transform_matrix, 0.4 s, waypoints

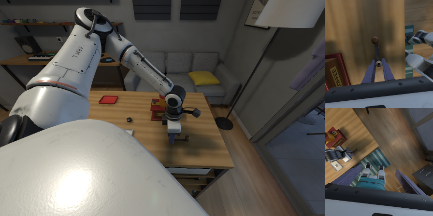R 370 -40 435, 0 0 -100, 0 -100 0, 128. L 363 250 31, -1 0 -100, -69 -72 1, 23. Base. Head 47 42. Camera 127 61 508, 51 54 -67, 73 -68 0
right matrix: 1.000 0.000 0.000 0.370 0.000 -1.000 -0.001 -0.040 0.000 0.001 -1.000 0.435; gripper: 0.128
left matrix: 0.722 -0.692 -0.007 0.363 -0.692 -0.722 -0.002 0.250 -0.004 0.006 -1.000 0.031; gripper: 0.023
base: 0.000 0.000 0.000
head: 0.821 0.732

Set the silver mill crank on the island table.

right matrix: 1.000 0.000 -0.001 0.370 0.000 -1.000 0.000 -0.040 -0.001 0.000 -1.000 0.435
left matrix: 0.722 -0.692 -0.002 0.364 -0.692 -0.722 -0.003 0.251 0.000 0.004 -1.000 0.015; gripper: 0.000
